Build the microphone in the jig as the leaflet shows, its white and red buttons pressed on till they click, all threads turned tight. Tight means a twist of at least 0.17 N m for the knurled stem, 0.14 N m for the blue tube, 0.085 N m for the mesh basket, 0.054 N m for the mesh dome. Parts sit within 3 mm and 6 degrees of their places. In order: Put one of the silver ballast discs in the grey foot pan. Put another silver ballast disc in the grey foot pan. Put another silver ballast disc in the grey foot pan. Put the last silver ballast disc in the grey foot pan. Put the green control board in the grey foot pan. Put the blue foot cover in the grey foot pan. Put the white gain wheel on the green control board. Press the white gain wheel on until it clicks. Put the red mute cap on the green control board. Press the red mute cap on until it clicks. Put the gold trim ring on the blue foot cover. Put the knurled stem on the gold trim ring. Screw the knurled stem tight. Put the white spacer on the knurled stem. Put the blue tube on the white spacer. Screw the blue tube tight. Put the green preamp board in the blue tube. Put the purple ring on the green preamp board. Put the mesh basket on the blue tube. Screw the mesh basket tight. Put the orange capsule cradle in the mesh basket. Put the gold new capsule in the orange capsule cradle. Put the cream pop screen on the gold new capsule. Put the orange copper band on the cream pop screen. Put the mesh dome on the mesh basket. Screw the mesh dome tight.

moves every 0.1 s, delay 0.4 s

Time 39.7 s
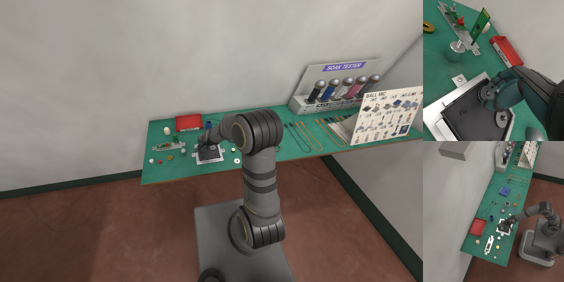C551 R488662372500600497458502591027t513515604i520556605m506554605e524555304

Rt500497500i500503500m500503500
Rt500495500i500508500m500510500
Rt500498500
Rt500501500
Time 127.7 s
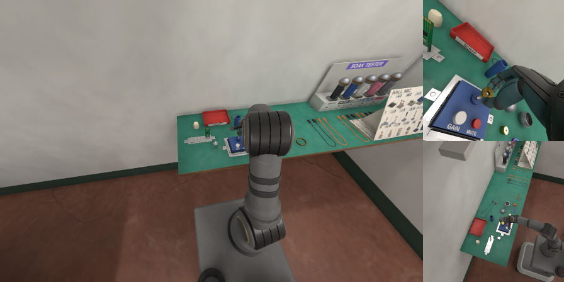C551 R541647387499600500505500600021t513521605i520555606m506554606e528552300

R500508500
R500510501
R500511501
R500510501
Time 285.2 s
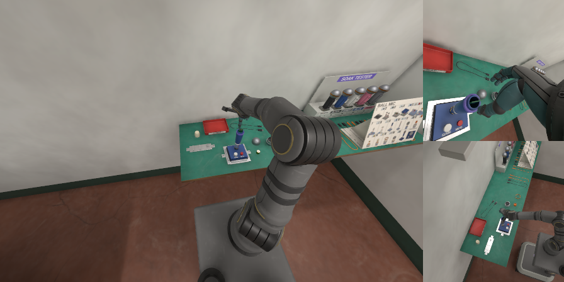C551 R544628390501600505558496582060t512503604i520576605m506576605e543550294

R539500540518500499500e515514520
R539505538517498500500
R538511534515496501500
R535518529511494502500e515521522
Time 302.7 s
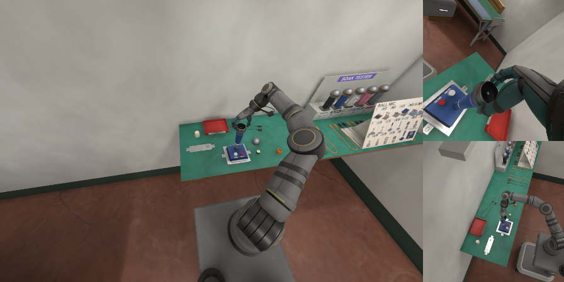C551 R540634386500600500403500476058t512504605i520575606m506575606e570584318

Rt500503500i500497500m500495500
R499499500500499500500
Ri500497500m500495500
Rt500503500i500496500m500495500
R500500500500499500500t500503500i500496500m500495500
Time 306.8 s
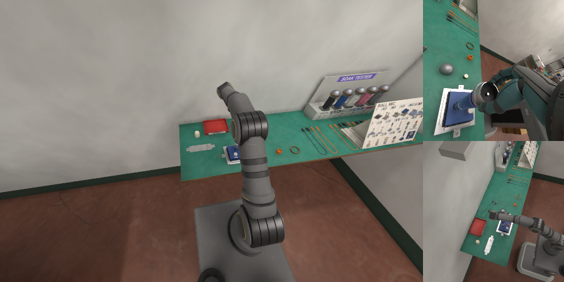C551 R541634386500600500588500453045t513508605i521566605m506566605e526569320

R500499500500485500500t500499500
R500500500500474500500t500498500i500502500m500502500
R500500501500464500500t500497500i500502500m500502500
R500499501500454500500t500495500i500505500m500505500
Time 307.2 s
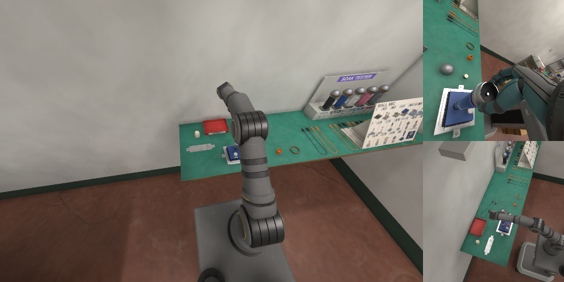C551 R541634386500600500590500456047t513507605i521567605m506566606e526568319

R501499501500447500500t500497500i500507500m500508500
R501499500500443500500t500499500i499505500m500506500
R500500500500442500500t500501500
R499500500500442501500
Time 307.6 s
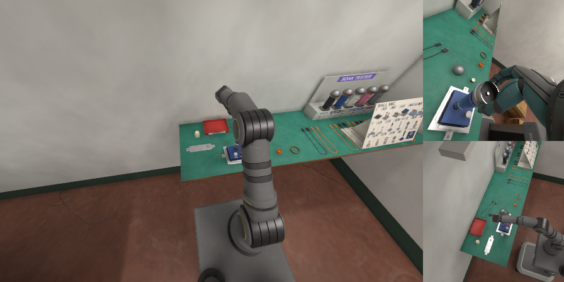C551 R541634386500600500600500497053t513504605i521570605m506570606e527560311

R499500500500444501500
R500500500500450501500
R500499501500456500500
R501499502500461500500
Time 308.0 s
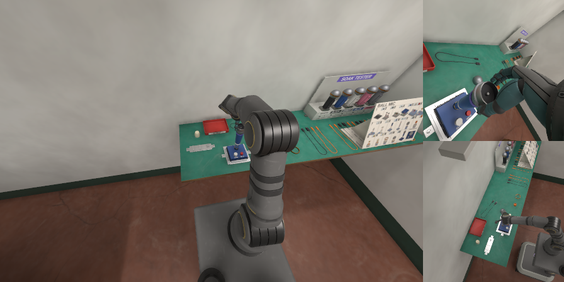C551 R541634386500600500575500566059t513503605i520574605m506575606e532551298

R501500501500464500500e525501496
R501500501500466500500
R501500501500467501500
R500499502500467501500
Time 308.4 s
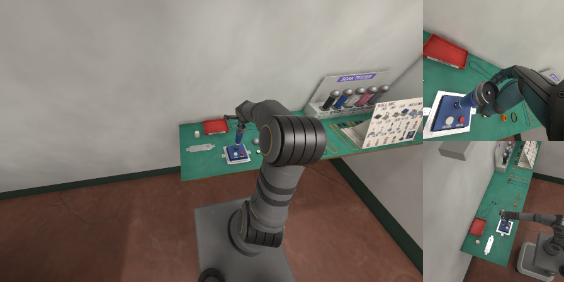C551 R540634386500600499525501597059t513503605i520574605m506575606e537549292

R500499501500465501500
R500499501501460501500
R501499500501454501500e555530511
R501499501501448501500
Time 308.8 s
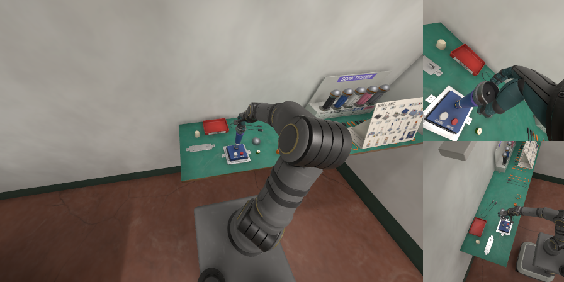C551 R540634386500600499483501599059t513503605i520574605m506575606e549551292

R501499500500444500500
R500500500500442500500
R500501500500443500500
R500501500500448500500
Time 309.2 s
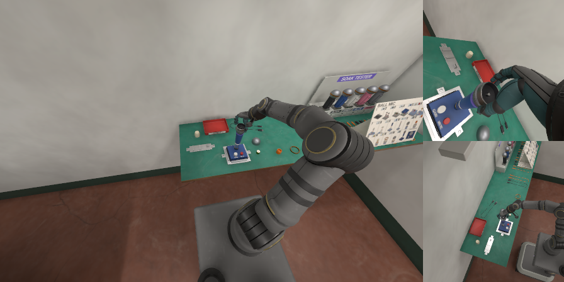C551 R540634386500600500432500574059t513503605i520574605m506575606e567560296

R500501499499454500500
R500500499499465500500
R500500499499475500500
R500500499500486500500
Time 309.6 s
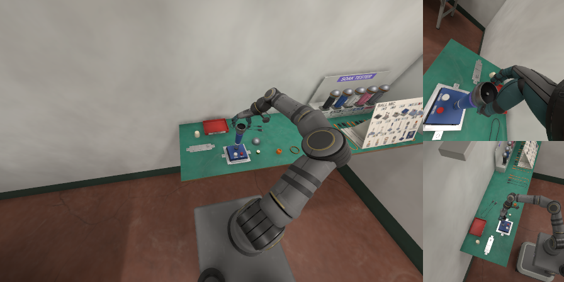C551 R540634386500600500401500510059t513503605i520574605m506575606e573576309

hold
R500499500
hold
hold
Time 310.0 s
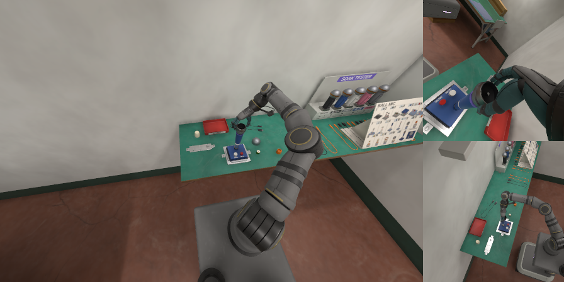C551 R540634386499600500403499474059t513503605i520574605m506575606e569584318

Rt500503500i500497500m500497500
R500500500500499500500t500505500i500495500m500495500
hold
Rt500505500i500495500m500495500
R500500501500499500500t500504500i500495500m500495500
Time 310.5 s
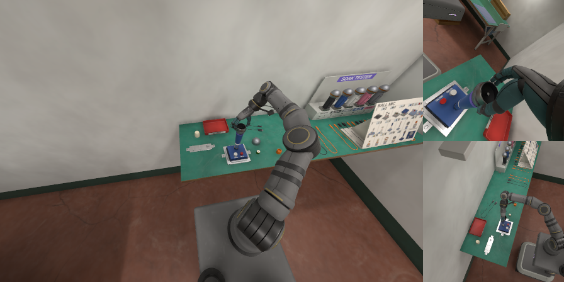C551 R540634386500600500404500473058t513504605i520574605m506575606e569584318

R500500501500500500500t500499500i500495500m500495500
R500500500500508499500i501500500m500494500
R500499500500517499500t500504500i500499500m500499499
R500499500500528500500t500510500i500498500m500499499
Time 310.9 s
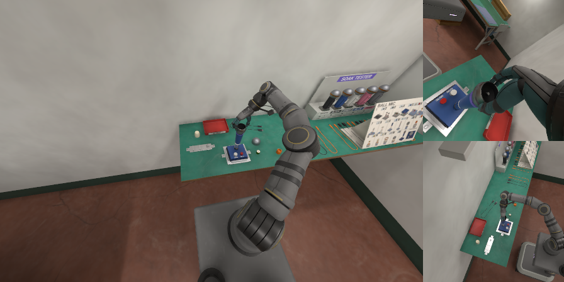C551 R540634386500600500404500472047t513508605i520568605m506569606e568584319

R501500501500538500500
R500500500500548500500i499497499m499497499e512469461
R500500500500555500500t500507499i499496499m499496499
R500499500501558500500
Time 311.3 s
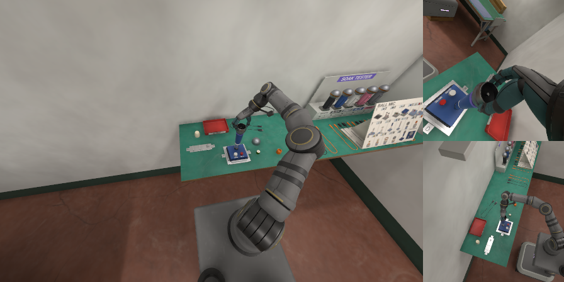C551 R540634386500600500401500490046t513508605i520567605m506568605e571580314

R500500501501558500500t501507499i500496500
R500500501501554500500
R500500501500549500500
R500500501500542500500
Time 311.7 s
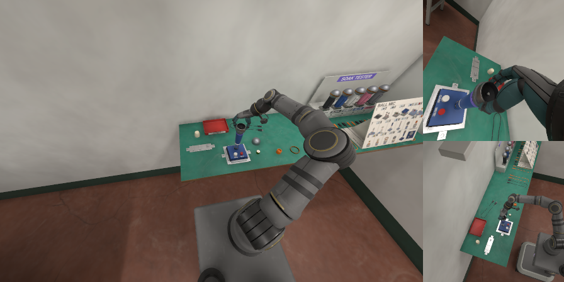C551 R540634386501600499416501554045t512509605i520567605m505568605e572567300

R500500501500537500500
R501500500501533500500
R500500500501532500500
R500499500500531500500
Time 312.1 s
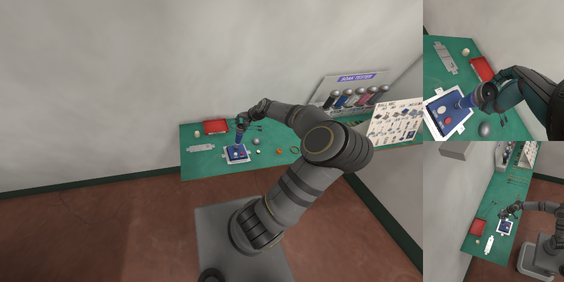C551 R540634386500600499465501594045t512509604i520567605m505568605e556553293

R500499501500532500500
R501500501500535500500
R501500500500539499500
R501500500500546499500
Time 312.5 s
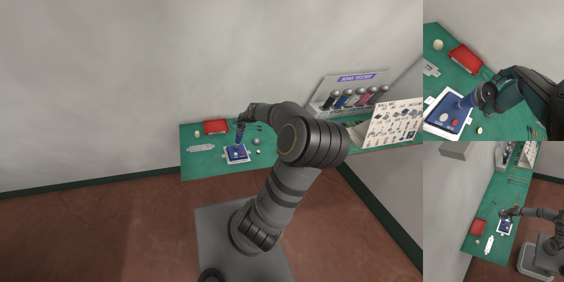C551 R540634386500600500506500600045t512509604i520567605m505568605e542549292

R501499501500552499500
R501499501500557499500
R501500500500559499500
R501500500500560499500e487525539
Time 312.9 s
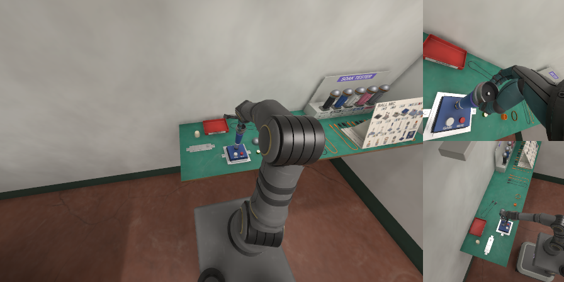C551 R540634386499600500553501585045t512509604i520567605m505568605e533549294

R500500500499560499500
R500500499499555500500
R500500499499547500500
R500500499499536500500
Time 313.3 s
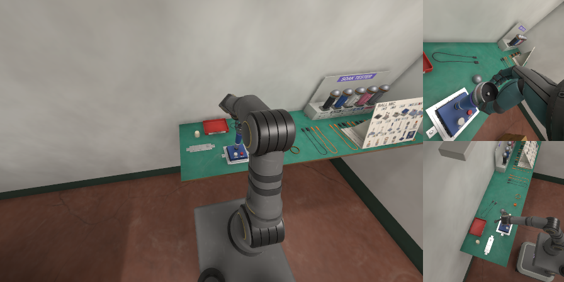C551 R541634386500600501596500527045t512509604i520567605m505568605e528555305

R500500499499526500500
R500500499500515500500
hold
R500499500
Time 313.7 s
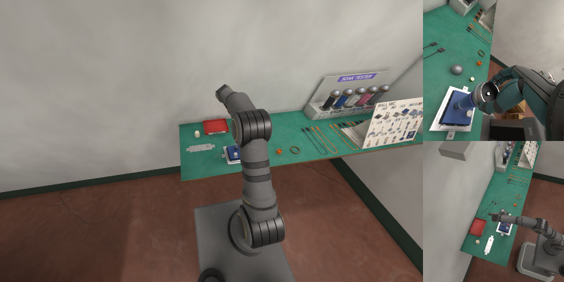C551 R541634386500600500594500465045t513509604i520567605m505568605e525566317

hold
hold
Rt500505500i499497500m500497500
R500499500500498500500t500502500i500499500m500499500
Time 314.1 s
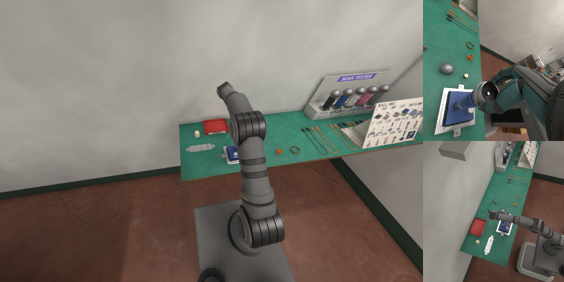C551 R541634386500600500588500453045t513509604i520567605m505568605e525569320

R501499500500492500500t500499500i500501500m500501500
R501500500500485500500t500499500i500501500m500501500
R501500500500474500500t500498500i500502500m500502500
R501500500500465500500t500497500i500503500m500503500
R501499500500454500500t500495500i500506500m500505500
R500499500500447500500t500496500
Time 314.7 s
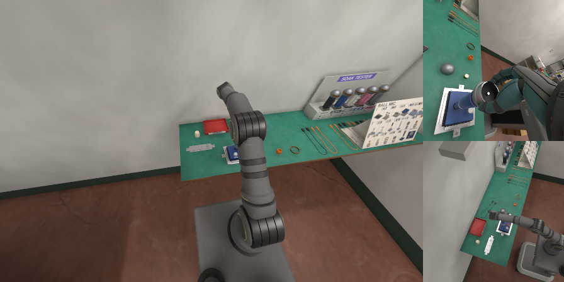C551 R541634386500600500591500459047t513508604i520568605m505569605e525567318

R500499500500443500500t500498500m500503500
R500499500500442500500
R500500500500443500500
R500500500500445501500
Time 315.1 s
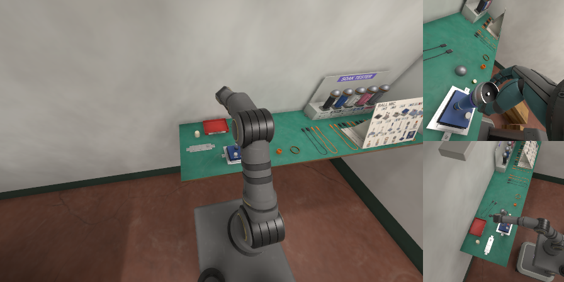C551 R541634386500600500600500506055t513505604i520573605m505573605e527558308

R500500501500450501500
R499499501500455501500
R500499501500461500500
R501500501500464500500e525500497
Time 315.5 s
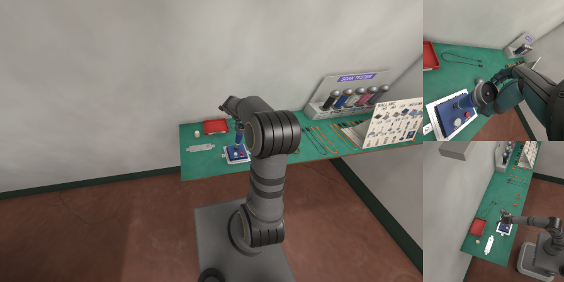C551 R541634386500600499570500572058t513503604i520575605m505574605e532550296

R501500501500466500500
R501500501500467501500
R500500502500466501500
R500499502500464501500
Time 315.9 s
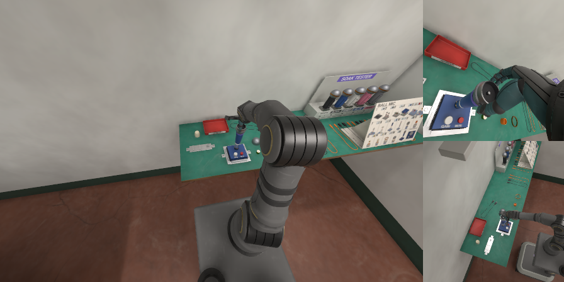C551 R540634386500600499520501598058t513503604i520575605m505574605e539549292

R500499501501459501500
R500498500501454501500
R500499500501448501500e550536518
R501499500500444500500
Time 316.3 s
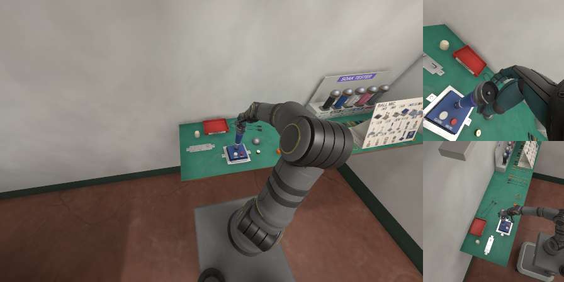C551 R540635386501600499478501597058t513503604i520575605m505574605e552552293

R501500501500442500500
R501501500500443500500
R500502499500448500500
R500501499499455500500
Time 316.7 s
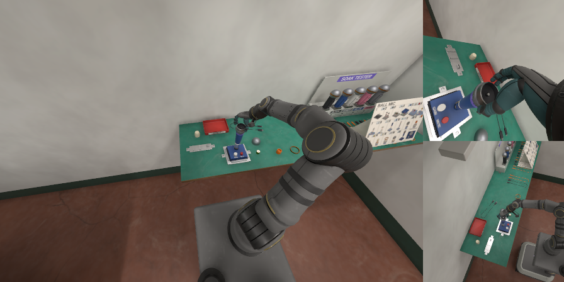C551 R540634386500600500426500567058t513503604i520575605m505574605e569563299

R500500499499465500500
R500500500499475500500
R500500499500486499500
R500500500500494499500
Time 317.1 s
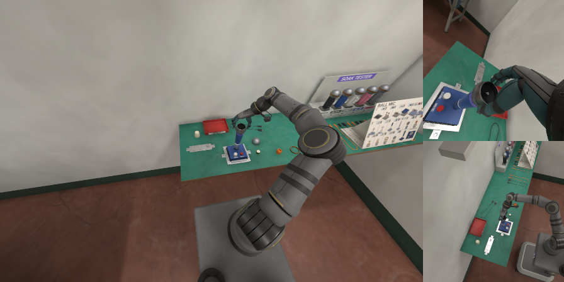C551 R540634386500600501400500503058t513503604i520575605m505574605e571578313

hold
hold
R500499500
Rt500504500i500497500m500497500
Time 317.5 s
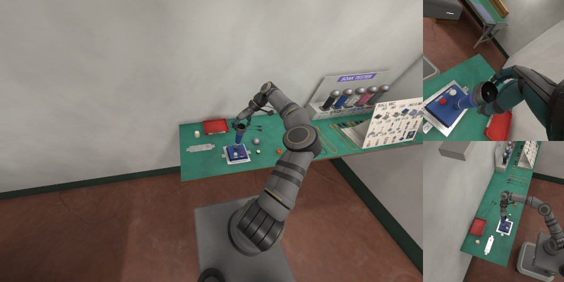C551 R540634386500600500404500473058t513503604i520575605m505574605e568583318

Rt500506500i500495500m500495500
R500499500500499500500
Rt500505500i500495500m500495500
Rt500505500i500495500m500495500
Rt499500500i500495500m500495500
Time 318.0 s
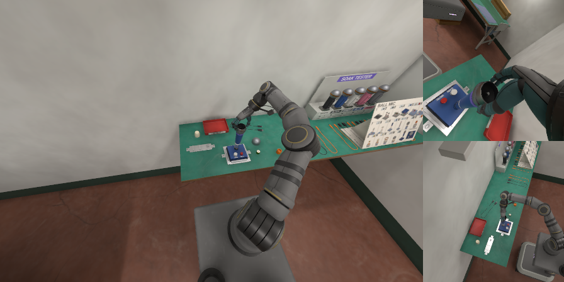C551 R540634386500600500404500473053t513506604i520572605m505572605e568583319

R500500500t500501500i500499500m500499500
R500500500500507500500t500506500i499499500m500498500
R500500500500517500500t500509500i499498500
R500500500500529500500m500497499
R500500500500538500500i500496499m500496499
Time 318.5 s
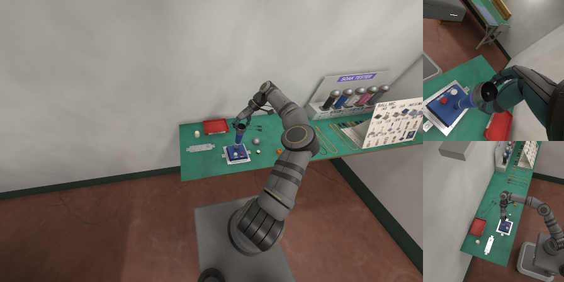C551 R540634386500600500404500472047t513508604i520567606m505568605e567583319

R500500501500547500500e510469462
R500500501501554500500
R500500500501558500500t501508499
R500500500501558500500
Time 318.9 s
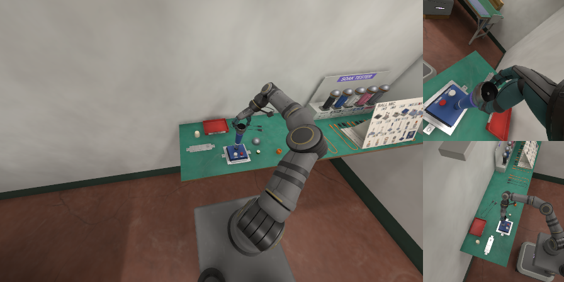C551 R540634386500600500400500497046t513510605i520568606m505568605e571576311

R500500501500555501500
R500500501500549501500
R500500501500543500500
R500500501500537499500
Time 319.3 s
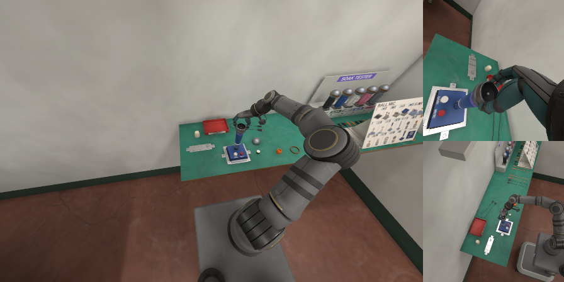C551 R540634386501600500421501561045t513510605i520567605m505568605e567561297

R500500500500533499500
R500500500501532500500
R500500500501532500500
R500500501500533500500
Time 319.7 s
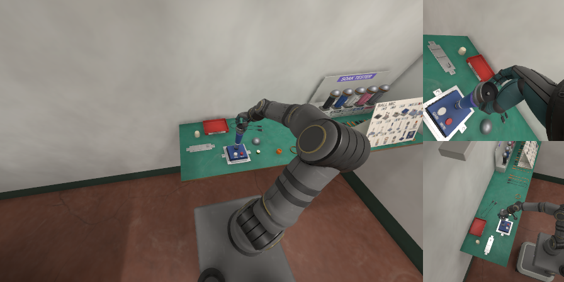C551 R540634386500600499471501596045t513510604i520568605m505568605e551551293

R501500501500535500500
R501500501500539500500
R501500501500545499500
R501500501500551499500
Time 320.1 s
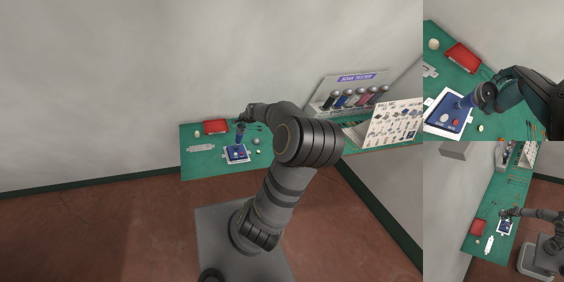C551 R540634386500600500512500599045t513510604i520568605m505568605e538549292

R501500501500556499500
R501500500500559499500
R501500500500561499500
R500500500499560499500e489530541
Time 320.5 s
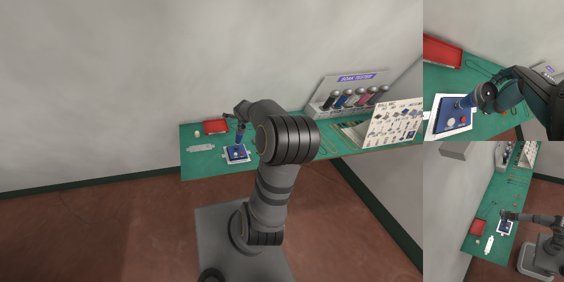C551 R540634386499600500560501580045t513510604i520568605m505568605e531550296

R500500499499554499500
R501500499499546500500
R501500499500536500500
R500500500500526500500
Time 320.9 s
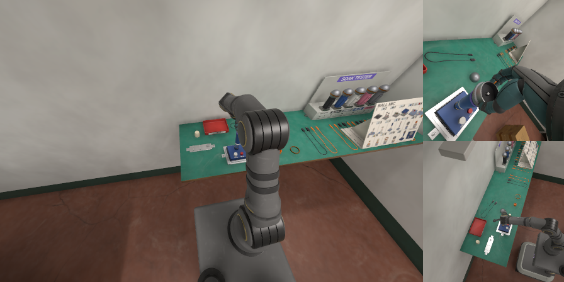C551 R541634386500600500599500517045t513510604i520568605m505568605e525559309

R500500500500514500500
R501500500500506500500
hold
Rt502507499i499497500
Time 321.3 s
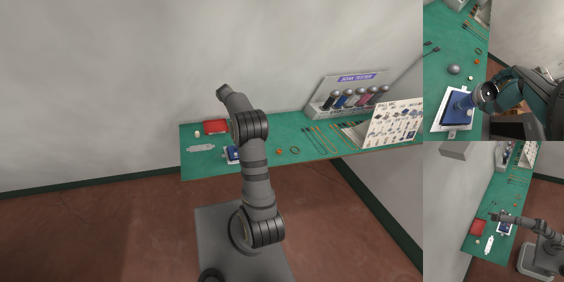C551 R541634386500600500592500461045t513510604i520568605m505568605e524568319

hold
hold
hold
hold
